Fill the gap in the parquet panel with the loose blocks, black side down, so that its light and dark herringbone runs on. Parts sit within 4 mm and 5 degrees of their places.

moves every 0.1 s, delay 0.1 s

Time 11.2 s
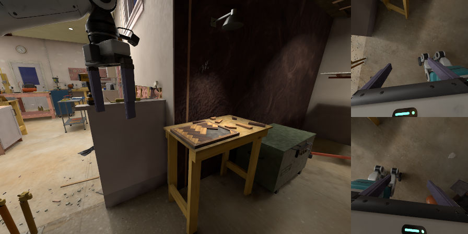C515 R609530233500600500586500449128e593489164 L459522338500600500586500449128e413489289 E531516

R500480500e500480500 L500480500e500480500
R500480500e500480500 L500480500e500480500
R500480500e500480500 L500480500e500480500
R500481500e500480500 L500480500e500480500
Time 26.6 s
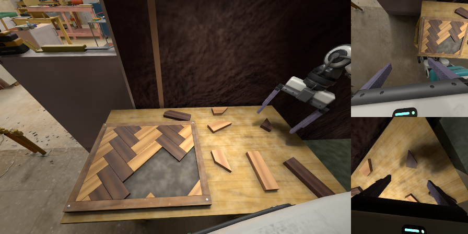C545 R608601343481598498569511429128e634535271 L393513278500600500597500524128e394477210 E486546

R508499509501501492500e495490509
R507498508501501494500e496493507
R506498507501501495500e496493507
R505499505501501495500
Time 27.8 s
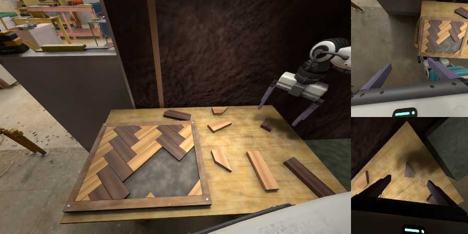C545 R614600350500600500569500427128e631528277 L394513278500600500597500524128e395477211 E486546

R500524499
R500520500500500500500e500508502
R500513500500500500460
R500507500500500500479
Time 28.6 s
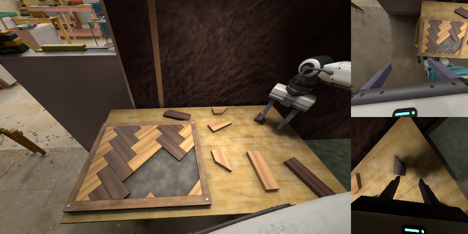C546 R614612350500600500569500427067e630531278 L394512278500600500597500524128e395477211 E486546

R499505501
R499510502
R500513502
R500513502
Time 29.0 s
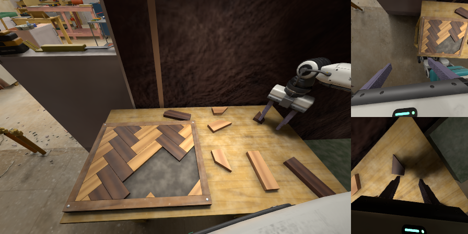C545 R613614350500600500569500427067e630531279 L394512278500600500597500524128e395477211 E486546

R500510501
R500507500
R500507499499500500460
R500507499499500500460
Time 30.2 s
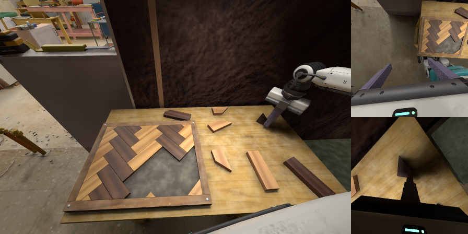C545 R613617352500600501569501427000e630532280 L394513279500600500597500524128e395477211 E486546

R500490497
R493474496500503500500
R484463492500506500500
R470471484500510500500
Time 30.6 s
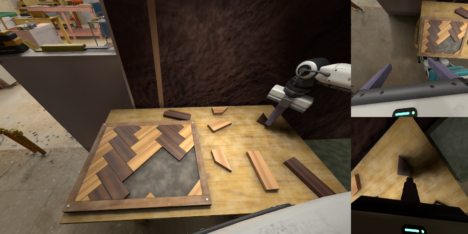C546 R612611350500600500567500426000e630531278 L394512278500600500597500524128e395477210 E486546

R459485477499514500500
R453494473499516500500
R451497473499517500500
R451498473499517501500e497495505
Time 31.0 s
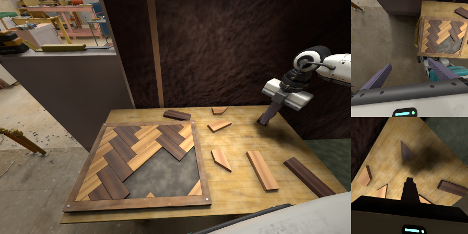C546 R596603341501600500552500415000e632531275 L394512278500600500597500524128e395477211 E486546

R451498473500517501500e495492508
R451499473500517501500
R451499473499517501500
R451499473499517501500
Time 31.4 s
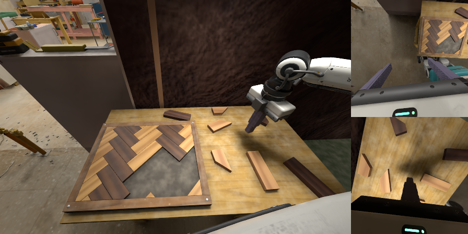C545 R574602329501600501528500404000e630528279 L394513278500600500597500524128e395477211 E486546

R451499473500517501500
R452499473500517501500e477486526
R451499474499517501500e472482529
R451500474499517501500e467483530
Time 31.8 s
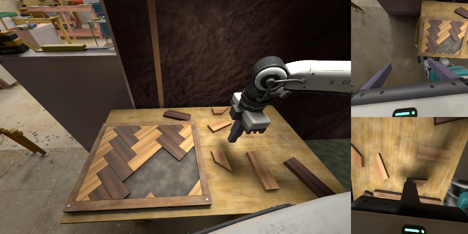C546 R553602318501600501503500400000e621523290 L394513278500600500597500524128e395477211 E486546

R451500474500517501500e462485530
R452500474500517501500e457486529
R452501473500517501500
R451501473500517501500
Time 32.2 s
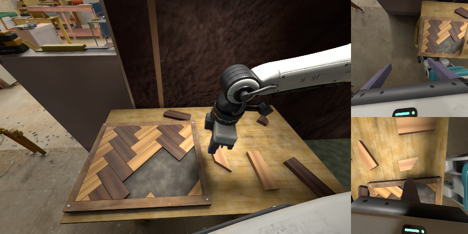C546 R532601306501600500478500403000e604516303 L394512278500600500597500524128e395477211 E486546

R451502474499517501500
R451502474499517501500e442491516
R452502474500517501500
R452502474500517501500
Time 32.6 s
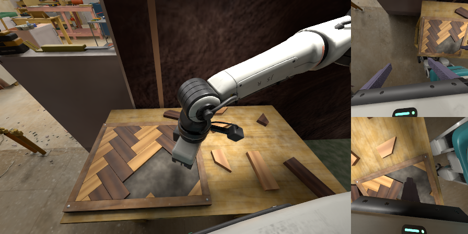C546 R510602294501600500454500411000e579512313 L394513278500600500597500524128e395477210 E486546

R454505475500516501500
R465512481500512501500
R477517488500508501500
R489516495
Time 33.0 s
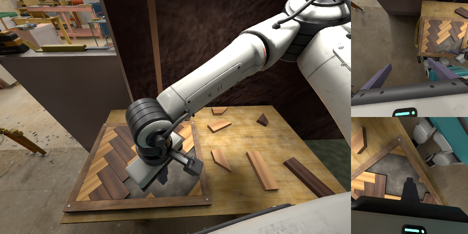C545 R492605284501600500435501424000e555512314 L394513278500600500597500524128e395477210 E486546

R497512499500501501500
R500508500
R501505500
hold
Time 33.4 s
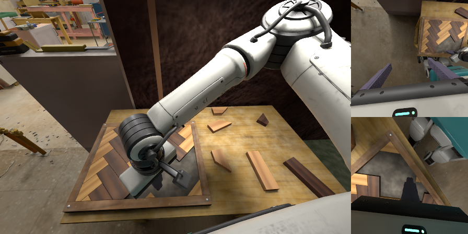C546 R488611282500600500432500426000e550515315 L394513278500600500597500524128e395477210 E486546

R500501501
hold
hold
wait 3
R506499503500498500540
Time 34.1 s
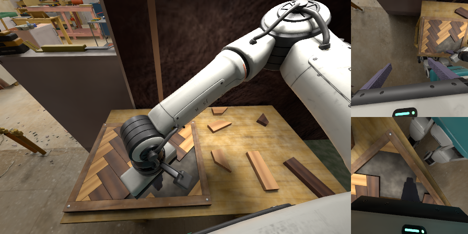C546 R489612282500600500433500426000e550515315 L394513278500600500597500524128e395477210 E486546

R514499508500495500540
R526499516500491500540e532496502
R537498523500488500540e545496500
R544498527500485500540e555498497
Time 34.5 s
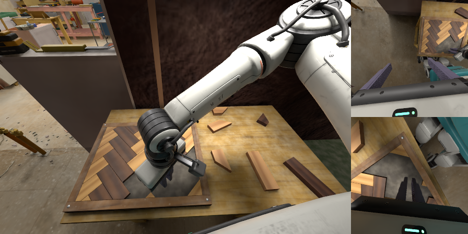C546 R497611287499600500440500420025e558515315 L394513278500600500597500524128e395477210 E486546

R547498528500484499531
R547498528500484499500
R546498528500484499500
R547498529500483499500
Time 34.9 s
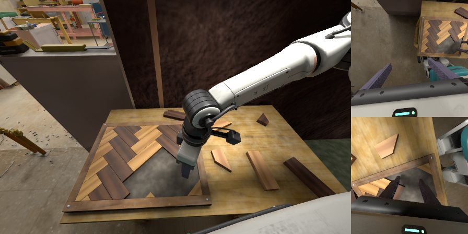C546 R517610300499600500461499408067e583515312 L394512278500600500597500524128e395477211 E486546

R547498529500483499500e550506477
R546499529500484500500e545506474
R547499529500484499500e541508473
R547499529501483499500e536510473
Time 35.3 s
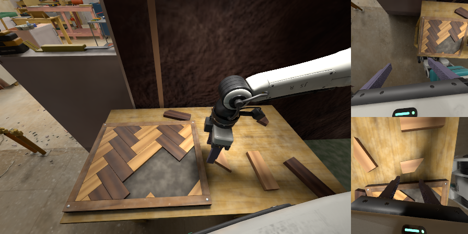C546 R538609313499600499485499401067e606518302 L394512278500600500597500524128e395477211 E486546

R547499529501483499500e530509474
R547499529500483499500e527512475
R546499529500483499500e521517479
R547500529501483499500
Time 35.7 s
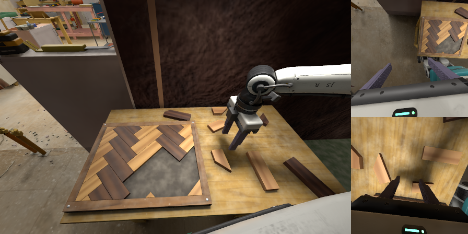C545 R559609325499600499510499401067e621523290 L394513278500600500597500524128e395477211 E486546

R547501529501484499500
R546501529500484499500
R546501529500483499500
R546502529501483500500
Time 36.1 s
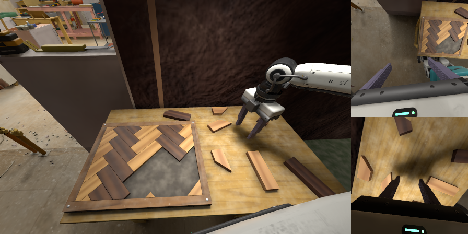C545 R579609338500600499534499406067e627528283 L394513278500600500597500524128e395477211 E486546

R547502529501483500500
R547502529501483499500
R545502529501484499500e495495507
R538502525500486499500e493496510
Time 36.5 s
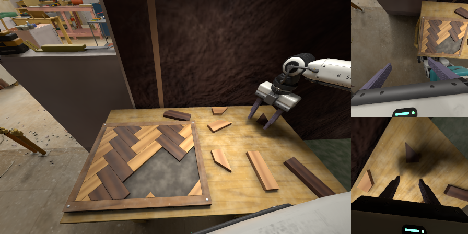C546 R600610351499600499557500418067e628530282 L394513278500600500597500524128e395477211 E486546

R531501520501489499500e494499509
R520502513501492499500
R511502508501495499500
R505503504
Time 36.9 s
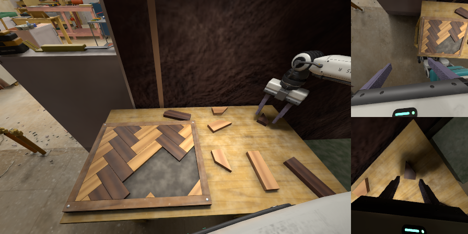C546 R612611358500600500568500427067e626529285 L394512278500600500597500524128e395477211 E486546

R501503501
hold
R500501500
hold
hold
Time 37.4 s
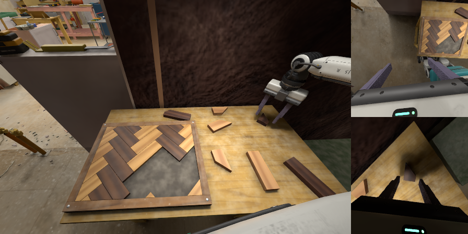C546 R613612359500600500569500427067e625529286 L394512278500600500597500524128e395477211 E486546

R500505500
R501510500
R501513500
R500513500
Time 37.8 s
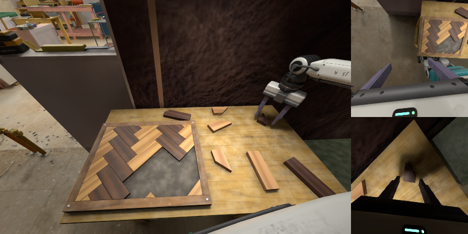C546 R613615359500600500569500427067e625530286 L394512278500600500597500524128e395477211 E486546

R500510500
R500506500
hold
hold
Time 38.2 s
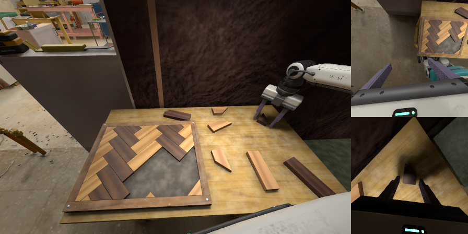C546 R613618359500600500569500427067e625531287 L394512278500600500597500524128e395477211 E486546

R500500500500500500460
R500500500500500500460
R500500500500500500460
R500500500500500500460
R500500500500500500460
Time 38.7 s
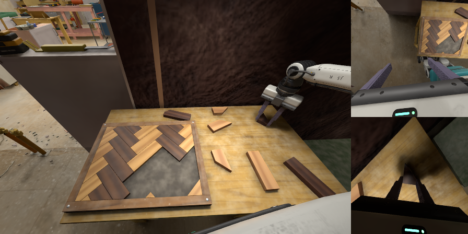C546 R613619359500600500569500427045e625531287 L394512278500600500597500524128e395477211 E486546

R500500500500500500490
R500499500500500500490
R500493500500500500490
R499485499
R494472497500502500500
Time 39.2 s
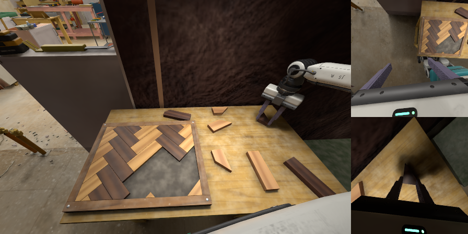C546 R613616359500600500569500427045e625531287 L394512278500600500597500524128e395477210 E486546

R488464493499505500500
R474472484499509500500
R462485476500513500500
R457493473500515500500
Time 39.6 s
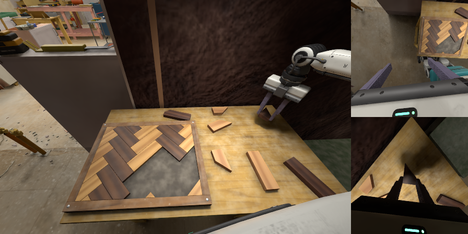C546 R604604354501600500561500421045e627528283 L394512278500600500597500524128e395477211 E486546

R455496473499516501500e502497496
R454498472499516501500e500494499
R454498472499515501500
R455498472499515501500
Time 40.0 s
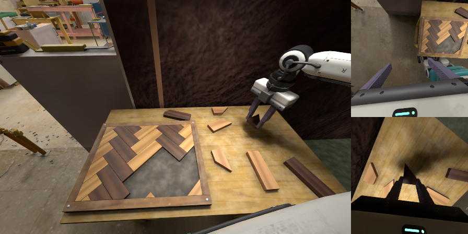C546 R585603341501600500541500409045e628528281 L394513279500600500597500524128e395477211 E486546

R455499472499516501500
R454499472500516501500
R454499472500516501500
R455499472499516501500e484488518
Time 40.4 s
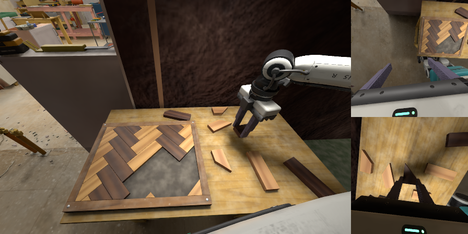C546 R565602329501600500518500402045e626526285 L394513278500600500597500524128e395477211 E486546

R455499473499516501500
R455499473500516501500
R455499472500516500500
R455499472500516501500e467485525
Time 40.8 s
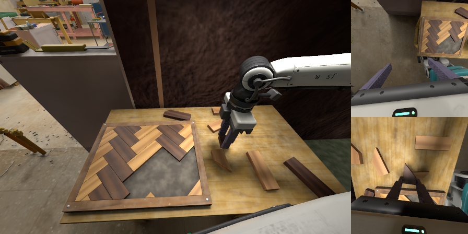C546 R545601317500600500494500400045e617520294 L394512278500600500597500524128e395477211 E486546

R455500472499516501500
R455501473499516501500
R455501473500516501500
R455501472500516501500e449488519
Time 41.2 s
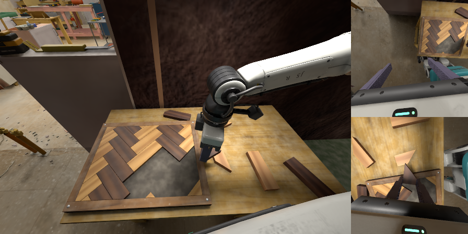C546 R525602305501600500470500404045e600514305 L394513278500600500597500524128e395477211 E486546

R455502472500516501500
R454502473500516501500
R455502473499516501500
R456503474500516501500
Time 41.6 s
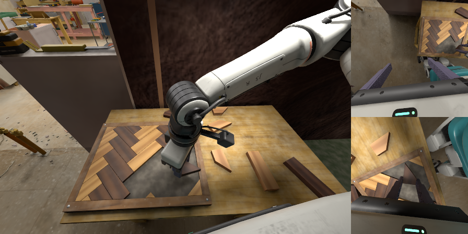C546 R505603292500600500449500414045e576510313 L394513278500600500597500524128e395477211 E486546

R459506475500514500500e447497500
R470512481500510501500
R482517489500507501500
R492516496
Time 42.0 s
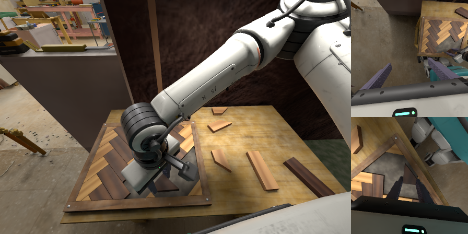C545 R490607283500600500434500425045e553510313 L394513279500600500597500524128e395477211 E486546

R498511499
R500507501
R500504501
R500502500
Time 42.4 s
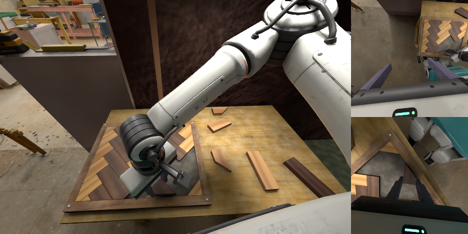C546 R489611282500600500432500426045e549513314 L394513278500600500597500524128e395477210 E486546

hold
hold
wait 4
R500503500
R500505500
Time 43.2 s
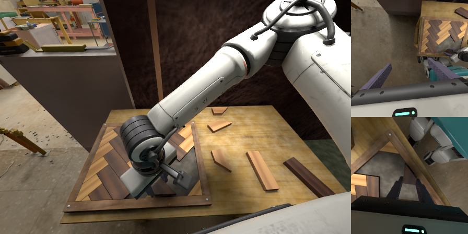C546 R489612282500600500432500426045e549513314 L394513278500600500597500524128e395477210 E486546

R500506499
R500505499
R500505499
R500505499
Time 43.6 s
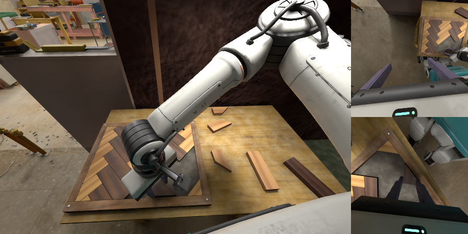C546 R489614282500600500433500426045e548514314 L394513278500600500597500524128e395477210 E486546

R500504500
R500502500
hold
hold
R500500500500499500510
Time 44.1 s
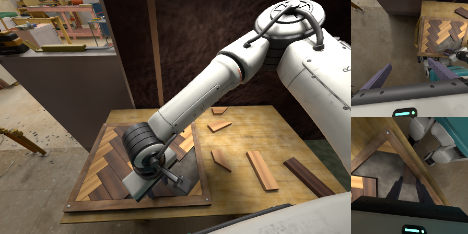C546 R489616282500600500432500426045e548515314 L394513278500600500597500524128e395477210 E486546

R500500500500499500508
hold
hold
R500497500
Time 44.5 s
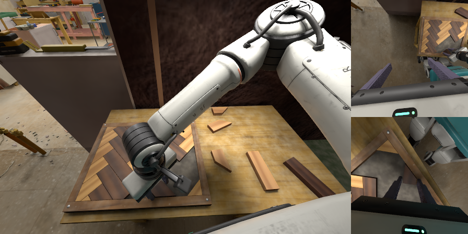C546 R489616282500600500433500426053e548515314 L394513278500600500597500524128e395477210 E486546

R500490500
R504482502500502500500
R513474507500505500500
R525474512500508500514
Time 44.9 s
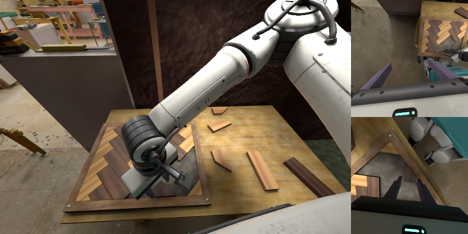C546 R490610282500600500431500427053e550513314 L394513278500600500597500524128e395477210 E486546

R537484518500512500500
R543493521500515500500e553493496
R545497522499516499500e554496492
R545498522500515499500
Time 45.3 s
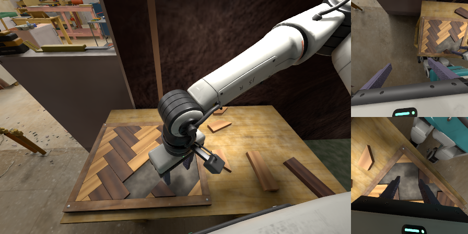C546 R506603290499600500419499442067e570508313 L394513278500600500597500524128e394477210 E486546

R546500522500515499500
R546502522500516499500
R546503523500516499500
R544504522500515499500e545510477
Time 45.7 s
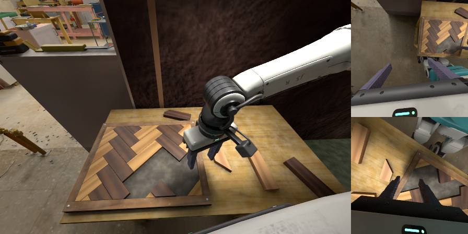C546 R526603300499600500407499463067e595510307 L394512278500600500597500524128e395477211 E486546

R544506522501514499500e541511475
R537510519501512499500e533516479
R526514513500509499500e522520487
R516514508500506499500e511518494
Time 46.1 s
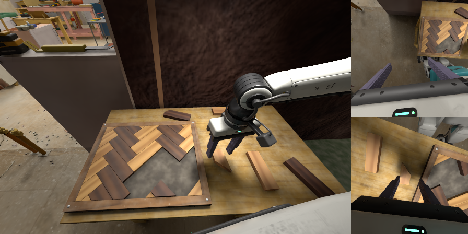C545 R543607309499600500402499482067e613517296 L394513278500600500597500524128e394477211 E486546

R507511504e505509498
R502508501
R500506500
hold
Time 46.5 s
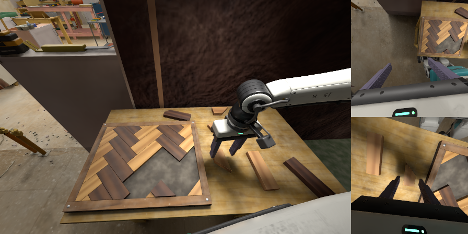C545 R547612310500600500401500486067e617522294 L394513278500600500597500524128e395477211 E486546

hold
hold
R499505500
R499510499
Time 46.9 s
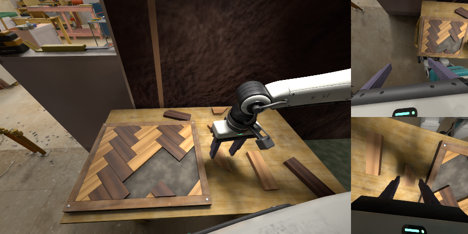C546 R546612310500600500401500485067e617522295 L394513278500600500597500524128e395477211 E486546

R500513499
R500512500
R500510500e502510501
R500506500500500500460e503510500
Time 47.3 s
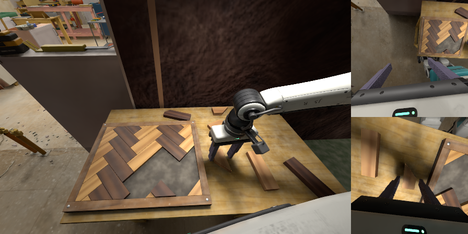C546 R546618310500600500401500485067e616524296 L394513278500600500597500524128e395477211 E486546

R500503500500500500460
R500500500500500500460
hold
R500500500500500500460
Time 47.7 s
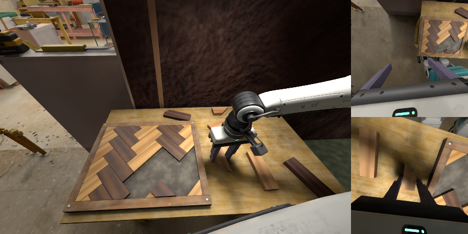C546 R546619310500600500401500485045e616526296 L394513278500600500597500524128e395477210 E486546

R500500500500500500490
R500499500500500500490
R500493500500500500490
R499484500
R497471500500494500500
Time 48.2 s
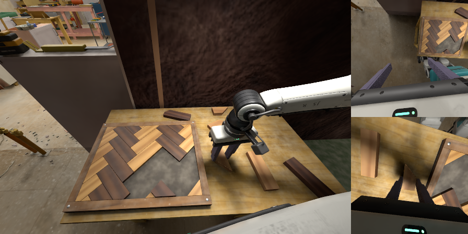C546 R546617310500600500401500486045e616526296 L394513278500600500597500524128e395477210 E486546

R493463499500486500500
R488470499500473500500
R482483498500462500500e484489511
R480492498500457500500e480491514
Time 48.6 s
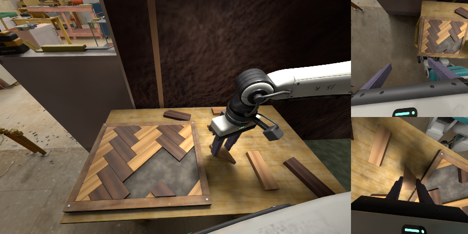C545 R542604309500600500410500456045e616522295 L394513278500600500597500524128e394477211 E486546

R479496498500456500500e481493514
R480497498500456500500e482495513
R480497498500456500500e481497513
R479499498499456500500e481498513
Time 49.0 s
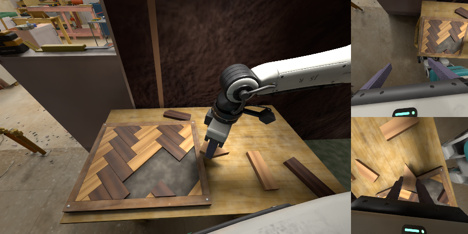C546 R533601309500600500457500410045e607518302 L394513278500600500597500524128e395477211 E486546

R479500498499456501500e480500512
R480501498500456501500e482499510
R480502498500456501500
R480504498500456500500
